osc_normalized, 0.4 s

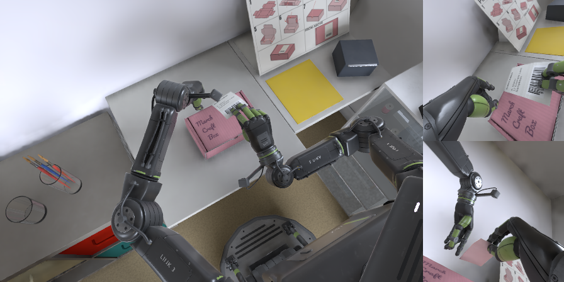R 497 -34 162, 97 0 -25, 25 1 97, 0, tips 14 41 124, 24 50 125, 6 53 125, -10 43 56, -22 42 51. L 584 44 117, -18 -7 -98, -82 57 11, 8, tips 17 -50 121, 21 -96 127, 4 -50 125, -13 -72 122, -28 -74 109. Base. Camera 176 209 903, 34 -17 -92, -49 -87 -2

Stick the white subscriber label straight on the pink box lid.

[0.000, 0.000, 0.000, 0.000, 0.000, 0.000, 0.99, 0.000, 0.000, 0.000, 0.000, 0.000, 0.000, 0.000, 0.000, 0.000, 0.000, 0.000, 0.000, 0.000, 0.000, 0.000, 0.000, 0.000, 0.000, 0.000, 0.000, 0.000, 0.80, -0.001, 0.010, 0.006, -0.002, -0.010, 0.000, 0.000, -0.008, 0.007, 0.000, 0.000, 0.000, 0.000, 0.000, 0.000, 0.000, 0.000, 0.000]
